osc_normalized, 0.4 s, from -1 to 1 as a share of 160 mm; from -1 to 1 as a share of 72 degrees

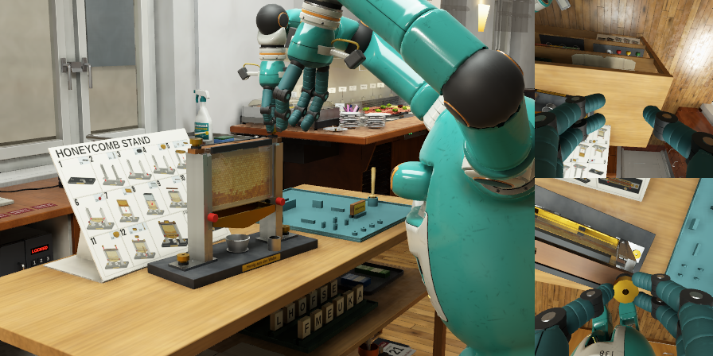R 449 -191 295, 0 -2 -100, -24 -97 2, 17, tips 0 -18 145, 12 16 146, -12 17 147. L 376 324 365, 26 -10 -96, 44 90 3, 38, tips 0 28 146, 12 -27 146, -12 -27 147. Base. Camera 319 1374 480, 9 -98 -19, -100 -9 0

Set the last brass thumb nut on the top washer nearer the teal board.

[0.001, -0.011, -0.003, -0.007, -0.007, -0.693, 0.96, 0.000, -0.012, 0.000, 0.000, 0.008, 0.000, 0.000, 0.007, 0.001, 0.000, 0.000, 0.000, 0.000, 0.000, 0.000, 0.40, 0.000, 0.000, 0.000, 0.000, 0.000, 0.000, 0.000, 0.000, 0.000, 0.000, 0.000, 0.000]
